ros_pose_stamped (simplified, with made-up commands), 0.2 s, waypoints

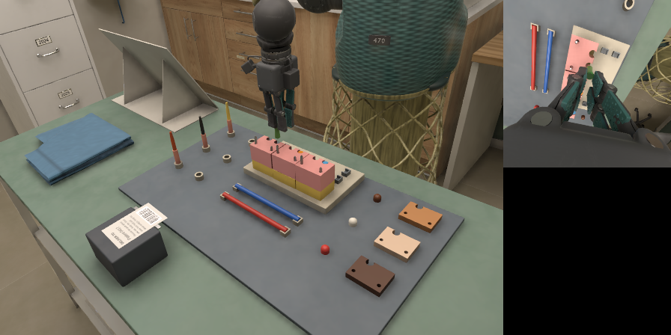R 612 -131 170, 0 0 -100, -96 29 1, 12. Base. Camera 1342 215 618, -70 -42 -58, -45 89 -10
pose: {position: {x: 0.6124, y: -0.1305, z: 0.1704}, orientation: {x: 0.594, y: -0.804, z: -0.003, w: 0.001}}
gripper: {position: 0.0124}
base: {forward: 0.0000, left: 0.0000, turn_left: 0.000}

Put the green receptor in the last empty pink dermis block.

pose: {position: {x: 0.6123, y: -0.1328, z: 0.1641}, orientation: {x: 0.594, y: -0.804, z: -0.003, w: 0.000}}
gripper: {position: 0.0066}
